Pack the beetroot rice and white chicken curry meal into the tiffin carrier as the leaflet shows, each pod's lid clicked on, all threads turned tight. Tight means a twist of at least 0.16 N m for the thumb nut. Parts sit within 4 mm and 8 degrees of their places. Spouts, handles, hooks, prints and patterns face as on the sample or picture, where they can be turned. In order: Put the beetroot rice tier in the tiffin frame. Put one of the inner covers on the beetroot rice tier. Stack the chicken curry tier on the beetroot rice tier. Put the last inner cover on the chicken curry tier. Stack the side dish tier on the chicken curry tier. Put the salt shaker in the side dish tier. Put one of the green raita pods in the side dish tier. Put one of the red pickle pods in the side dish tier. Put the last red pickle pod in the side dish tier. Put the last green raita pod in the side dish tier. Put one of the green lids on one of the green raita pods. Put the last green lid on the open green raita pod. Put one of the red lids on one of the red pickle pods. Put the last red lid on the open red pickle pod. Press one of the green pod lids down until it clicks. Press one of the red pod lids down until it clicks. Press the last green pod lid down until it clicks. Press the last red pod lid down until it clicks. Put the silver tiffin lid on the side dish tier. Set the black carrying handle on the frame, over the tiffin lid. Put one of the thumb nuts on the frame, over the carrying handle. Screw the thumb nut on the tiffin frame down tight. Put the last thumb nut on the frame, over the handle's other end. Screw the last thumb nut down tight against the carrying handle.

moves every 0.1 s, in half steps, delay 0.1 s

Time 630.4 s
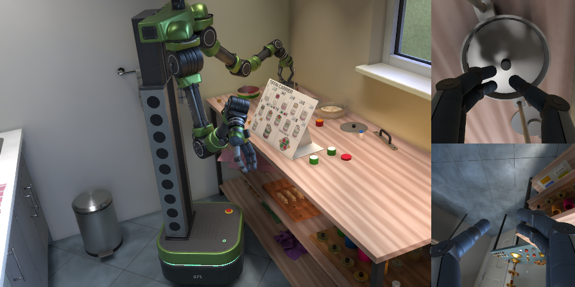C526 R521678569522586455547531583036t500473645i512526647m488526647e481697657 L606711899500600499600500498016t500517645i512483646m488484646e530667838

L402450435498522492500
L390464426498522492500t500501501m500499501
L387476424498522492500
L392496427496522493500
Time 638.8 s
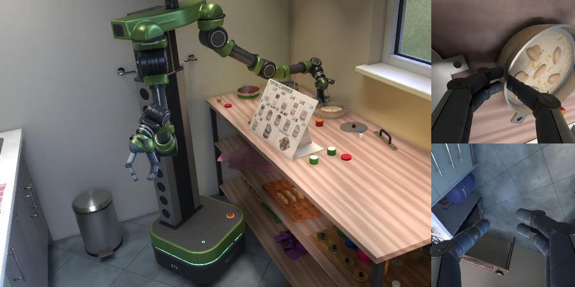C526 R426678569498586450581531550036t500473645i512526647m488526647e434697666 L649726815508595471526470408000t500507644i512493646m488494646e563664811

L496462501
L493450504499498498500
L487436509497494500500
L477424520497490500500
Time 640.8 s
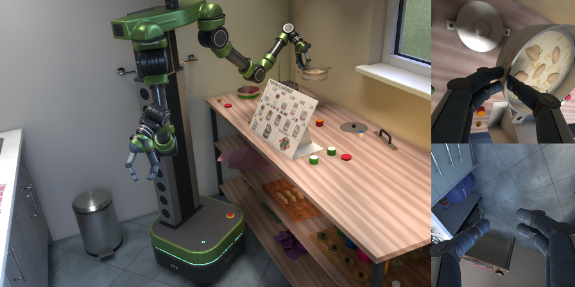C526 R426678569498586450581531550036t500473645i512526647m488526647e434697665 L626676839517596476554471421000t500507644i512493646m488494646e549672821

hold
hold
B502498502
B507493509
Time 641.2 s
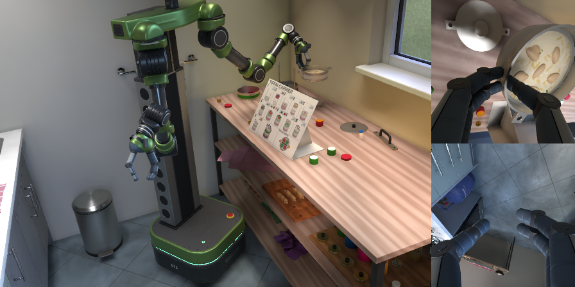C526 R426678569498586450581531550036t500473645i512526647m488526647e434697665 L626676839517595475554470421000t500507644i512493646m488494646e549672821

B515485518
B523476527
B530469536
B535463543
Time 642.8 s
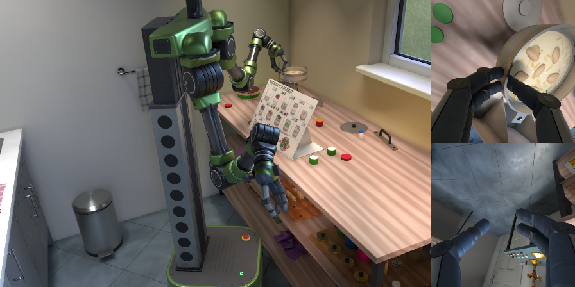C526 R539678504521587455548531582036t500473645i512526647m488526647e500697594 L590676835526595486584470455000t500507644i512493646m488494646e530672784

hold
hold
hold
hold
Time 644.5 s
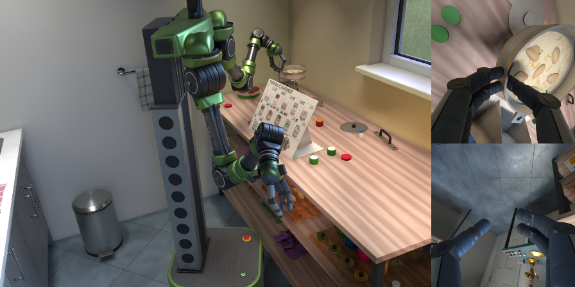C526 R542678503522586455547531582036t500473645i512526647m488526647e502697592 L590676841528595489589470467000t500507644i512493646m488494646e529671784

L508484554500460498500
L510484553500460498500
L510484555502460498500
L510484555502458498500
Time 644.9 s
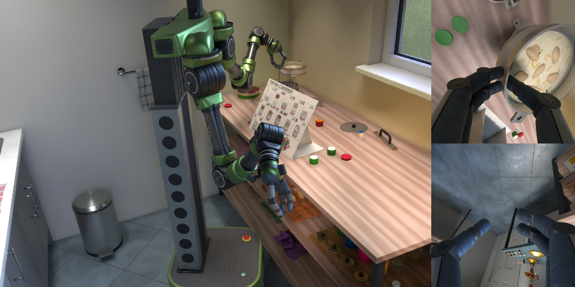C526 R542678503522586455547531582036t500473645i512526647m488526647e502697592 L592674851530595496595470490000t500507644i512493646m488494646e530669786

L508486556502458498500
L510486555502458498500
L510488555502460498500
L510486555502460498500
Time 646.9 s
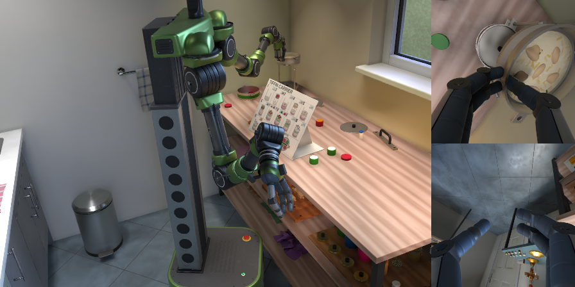C526 R542678503522586455547531582036t500473645i512526647m488526647e502697592 L600675891520595522561470573000t500507644i512493646m488494646e540655793

L486498483505500497500
L475506471507500496500
L473528469
L479544478
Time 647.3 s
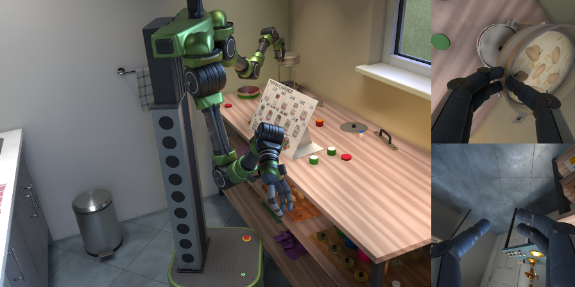C526 R542678504522586455547531582036t500473645i512526647m488526647e502697592 L598676889520595524561468573000t500507644i512493646m488494646e539659791

L489550488
L495542495
L497524497503500497500
hold
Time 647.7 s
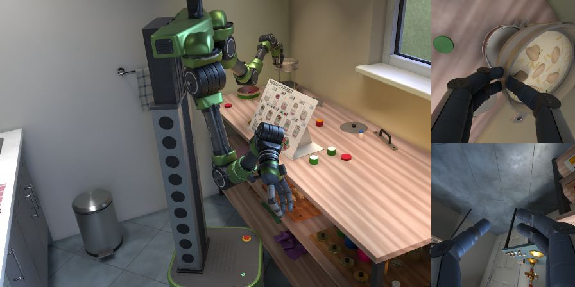C526 R542678504522586455547531582036t500473645i512526647m488526647e502697592 L596685886521595525561468572000t500507644i512493646m488494646e536665787

hold
hold
hold
hold
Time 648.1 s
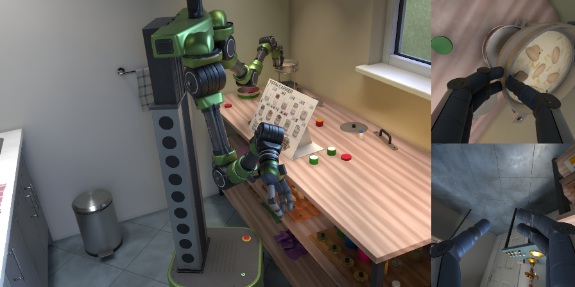C526 R542678503522586455547531582036t500473645i512526647m488526647e502697592 L596687886521594526561467572000t500507644i512493646m488494646e536666786

L498496498500500498500
L498498498
L497504497
L497510497
L497514497
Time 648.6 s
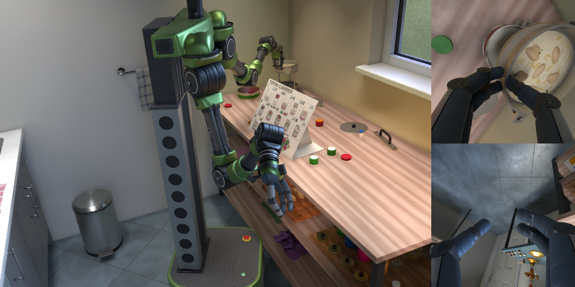C526 R542678504522586455547531582036t500473645i512526647m488526647e502697592 L596687886521595525561468573000t500507644i512493646m488494646e536666786

L498514498
L498508498
L498502498
hold
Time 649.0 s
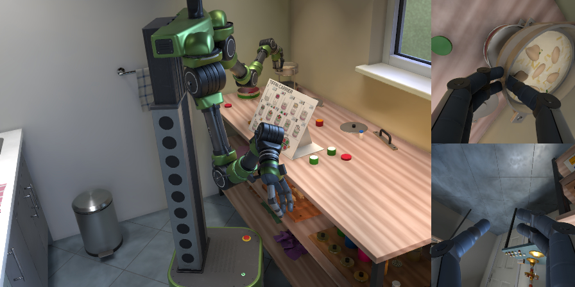C526 R542678504522586455547531582036t500473645i512526647m488526647e502697592 L596691886521595525561468573000t500507644i512493646m488494646e536667785

hold
L497494497
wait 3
L496512499
L496534499
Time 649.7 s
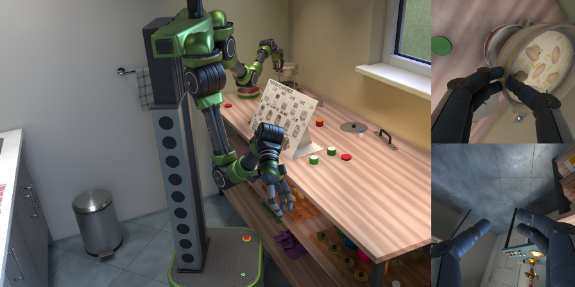C526 R542678504522586455547531582036t500473645i512526647m488526647e502697592 L596691886521595525561468573000t500507644i512493646m488494646e536667785

L497560497
L497574497
L497576497
L498568498
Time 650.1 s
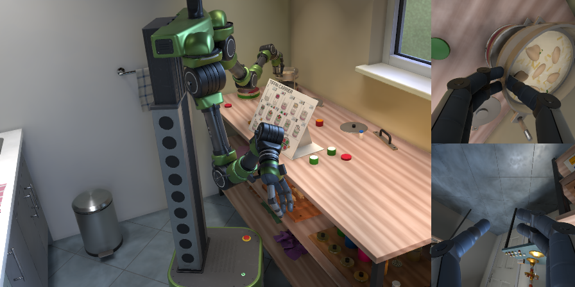C526 R542678503522586455547531582036t500473645i512526647m488526647e502697592 L596701886521595524561468573000t500507644i512493646m488494646e535669784

L498546498
L497526497
hold
hold
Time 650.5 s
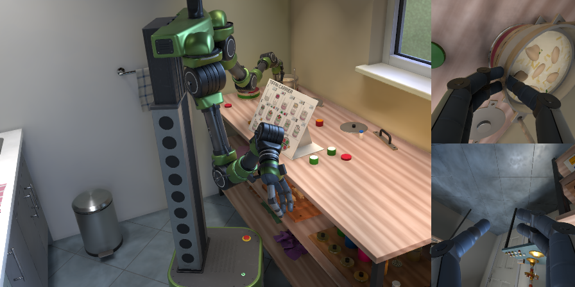C526 R542678504522586455547531582036t500473645i512526647m488526647e502697592 L596712886521595524561468573000t500507644i512493646m488494646e534670783

hold
hold
L498500498500500500500t500479487i500516492m500518491
Lt500499500i500501500m500501500
Lt500501500i500499500m500499500
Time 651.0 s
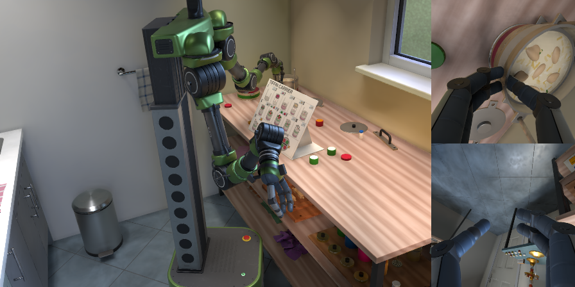C526 R542678503522586455547531583036t500473645i512526647m488526647e502697592 L596712886521595525561468573000t500507645i512493646m488494646e534670783

L498498498t500502500i500497500m500497500
L498490498t500502499i500496500m500496500
L498478498502502500500t500507499i500491500m500491500
L496462499511508495500t500512500i500489500m500489500
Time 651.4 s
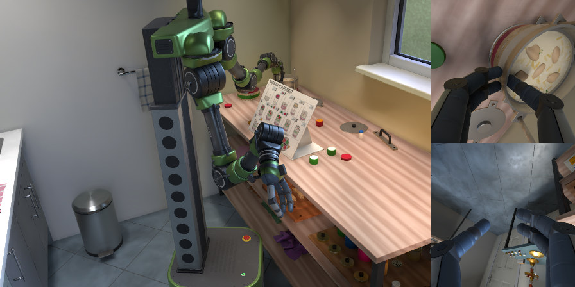C526 R542678503522586455547531583036t500473645i512526647m488526647e502697592 L596711886521595525561468573004t500511645i512490646m488490646e534670783

L494454499523516491500t500509500
L491452504539530489500
L486454509549542491500t500501500
L483456516554550496500
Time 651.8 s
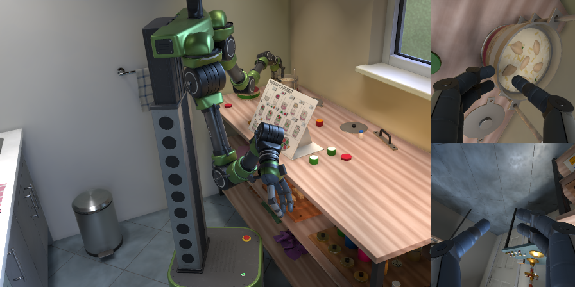C526 R542678503522586455547531583036t500473645i512526647m488526647e502697592 L595704887529589536567454558024t500521645i512480646m488481646e532674780

L480456521556554504500
L477456526557554516500
L475454528557554524500
L475454528554554533500
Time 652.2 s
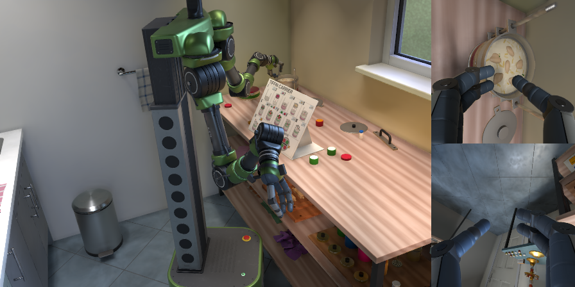C526 R542678503522586455547531583036t500473645i512526647m488526647e502697592 L592696891540575553582446516024t500521645i512480646m488480646e526677779

L474452528551554538500
L472452529549552545500
L470452529548550549500
L469452527545548554500
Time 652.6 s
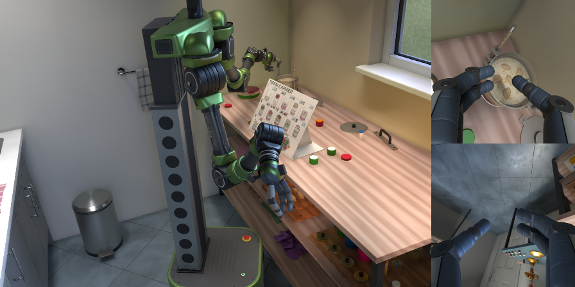C526 R542678503522586455547531583036t500473645i512526647m488526647e502697592 L588688897541567562591469472024t500521645i512480646m488480646e523673785

L467454526542546558500
L468452523540546561500
L466452522536546562500
L465452520534546562500
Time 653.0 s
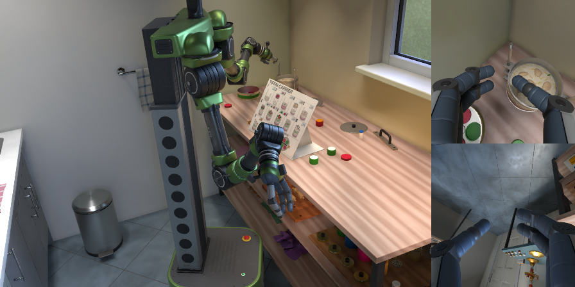C526 R542678503522586455547531583036t500473645i512526647m488526647e502697592 L582680902537563568582513444024t500521645i512480646m488480646e524664792

L464452520531544565500
L463452516529544565500
L462450514527544566500
L461450511525546566500
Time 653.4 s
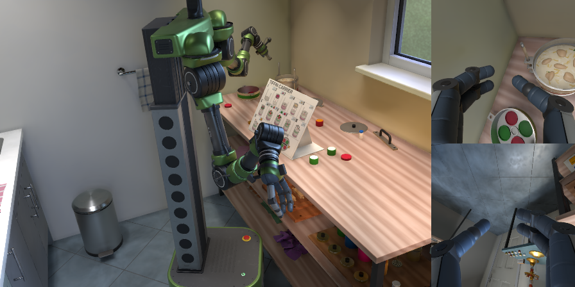C526 R542678503522586455547531582036t500473645i512526647m488526647e502697592 L576672906531563571550552431024t500521645i512480646m488480646e526655799

L461450509523546567500
L461450507521546567500
L458452505519546567500
L457452501515548566500
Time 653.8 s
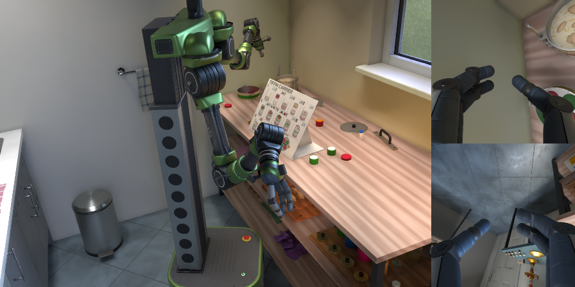C526 R542678503522586455547531582036t500473645i512526647m488526647e502697592 L569664907526564572503574433024t500521645i512480646m488480646e529646802

L456454497511548567500
L458452495508550566500
L457454491506552564500
L457454489502554563500
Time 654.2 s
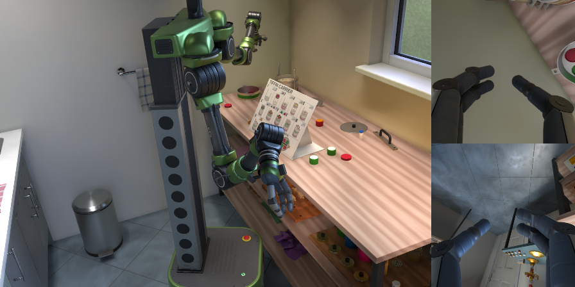C526 R542678503522586455547531582036t500473645i512526647m488526647e502697592 L562656907520569570453569445024t500521645i512480646m488480646e532641804

L456458487497554562500
L456458485495554561500
L457460481490556557500
L456462479485558554500
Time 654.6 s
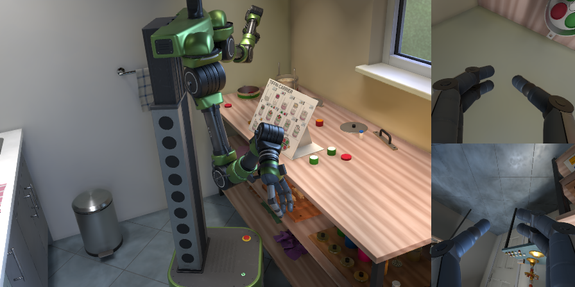C526 R542678503522586455547531582036t500473645i512526647m488526647e502697592 L554648905515577562416543467024t500521645i512480646m488480646e534638804

L458462478481560551500
L458466478476560548500
L460468476471562545500
L460472476466562540500
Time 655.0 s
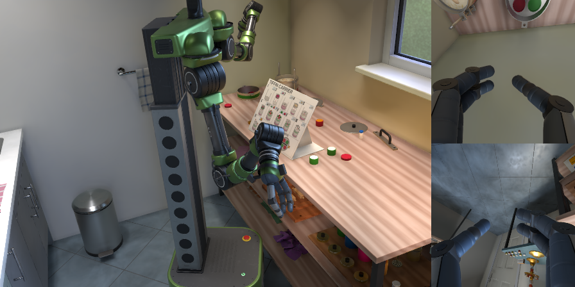C526 R542678503522586455547531583036t500473645i512526647m488526647e502697592 L547642901510588547401512499024t500521645i512480646m488480646e534636805

L462476476461560535500
L466484477456556530500
L471490480452550525500
L478496484457538520500
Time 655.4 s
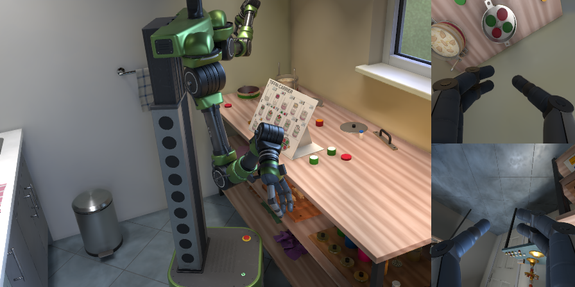C526 R542678503522586455547531583036t500473645i512526647m488526647e502697592 L541639897502598521406495534024t500521645i512480646m488480646e532630808

L486500491468524511500
L492500493483512506500
hold
L497498497498502500500
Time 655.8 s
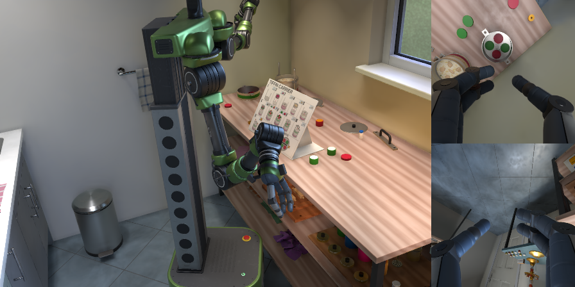C526 R542678503522586455547531583036t500473645i512526647m488526647e502697592 L538639895497600503413496548024t500521645i512480646m488480646e531620810

hold
hold
B501499499
B505493494
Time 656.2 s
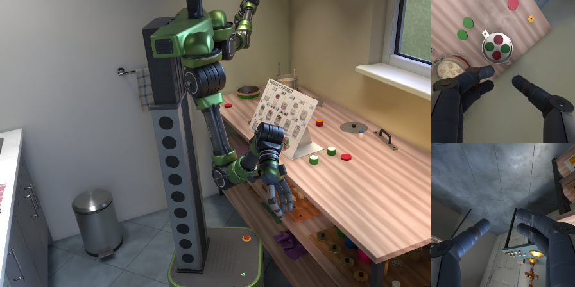C526 R542678503522586455547531582036t500473645i512526647m488526647e502697592 L538640895497600502413496549024t500521645i512480646m488480646e531619810

B512481486
B520467476
B525457469
B528452465
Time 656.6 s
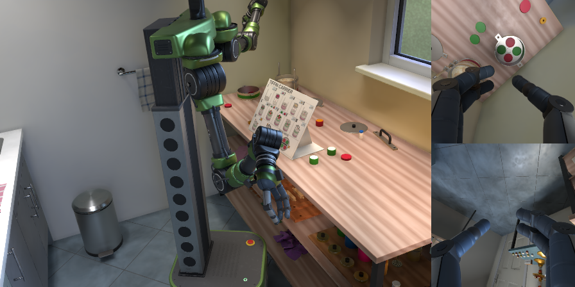C526 R537677491520586453552531580036t500473645i512526647m488526647e503697582 L554640882497600502415497553024t500521645i512480646m488480646e541620800

B528453466
B525459470
B518469477
B510483486
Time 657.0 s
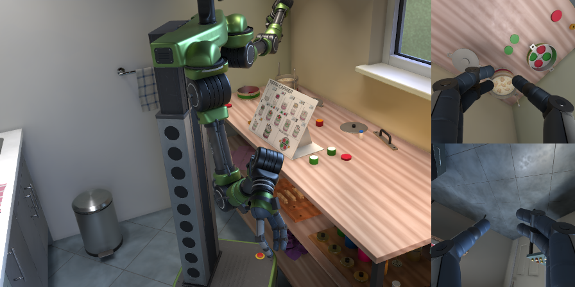C526 R529679462515587453559531575036t500473645i512526647m488526647e503697559 L584639850497600503421495561024t500521645i512480646m488480646e562619771

B505493493
B508491491
B518479483
B528467473
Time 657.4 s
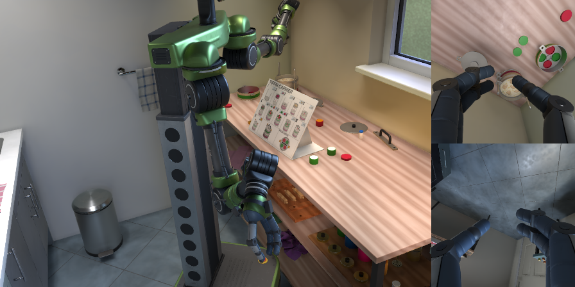C526 R523676458514586451562531572036t500473645i512526647m488526647e502697551 L591641844497600502423497564024t500521645i512480646m488480646e568619762

B535460467
B537457465
B535459467
B528467473
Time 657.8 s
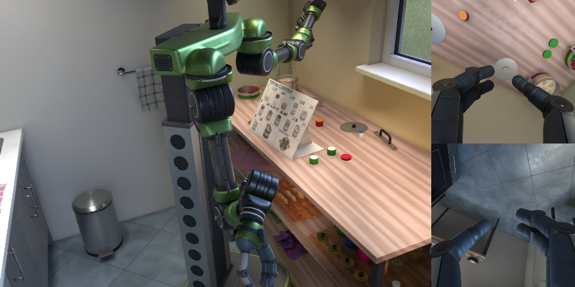C526 R516679431509587451568531566036t500473645i512526647m488526647e502697531 L621638808497600504430495571024t500521645i512480646m488480646e588620734

B519478481
B509490491
B506494494
B514489488
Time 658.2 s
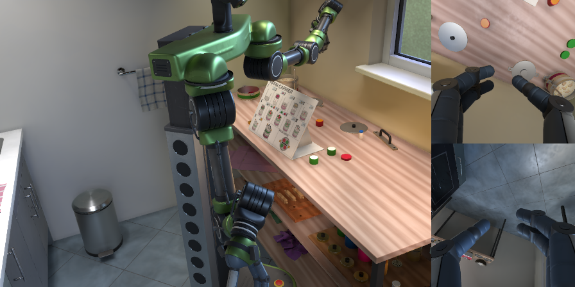C526 R510678420507587450571531563036t500473645i512526647m488526647e501697518 L633639792497600504433496574024t500521645i512480646m488480646e599619715

B526478478
B536469471
B542464467
B543463466
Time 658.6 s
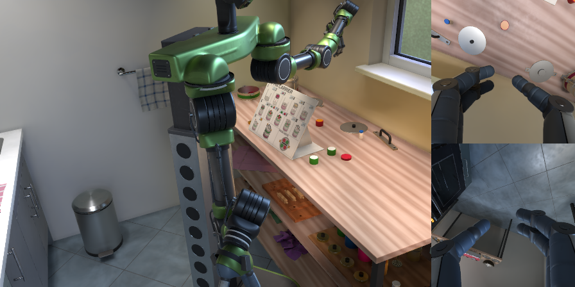C526 R503677407503586450576531558036t500473645i512526647m488526647e501697506 L652640770498600503438497579024t500521645i512480646m488480646e610620697

B538466469
B530474475
B519484484
hold
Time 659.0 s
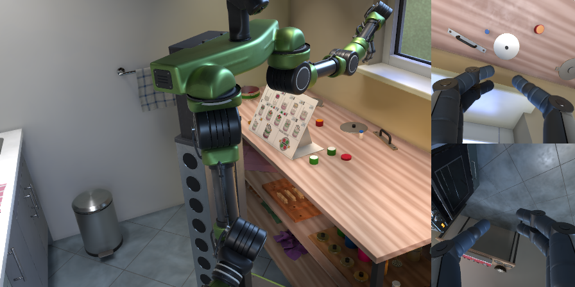C526 R494679387499587450580531551036t500473645i512526647m488526647e501697486 L674639735498600504446495584024t500521645i512480646m488480646e627619666

hold
hold
hold
hold
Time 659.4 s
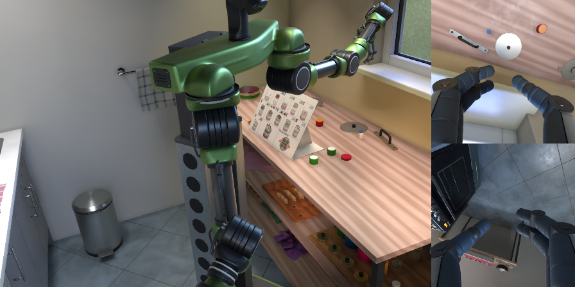C526 R493677389498586449580531551036t500473645i512526647m488526647e500697484 L674640736498600503446496584024t500521645i512480646m488480646e628619663

hold
hold
hold
hold
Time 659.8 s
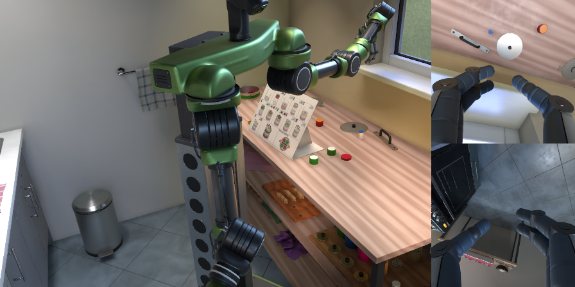C526 R494678387498587450580531551036t500473645i512526647m488526647e501697484 L675639734498600504446496584024t500521645i512480646m488480646e629619663

hold
hold
hold
L496498498
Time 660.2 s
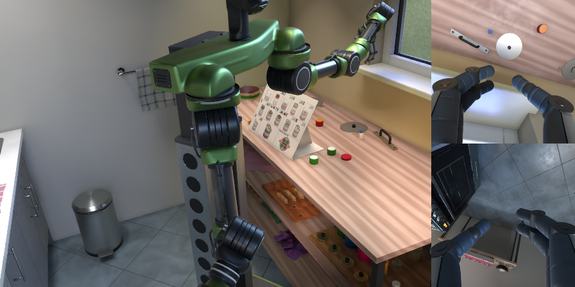C526 R494678388498586450580531551036t500473645i512526647m488526647e501697484 L675640735498600503446496584024t500521645i512480646m488480646e629619663

R497510500e500510500 L497508500e500508500
R496524501e500524500 L496522501e500522500
R497540500e501540502 L497540500e500540500
R497554500e500548506 L497552500e500552500
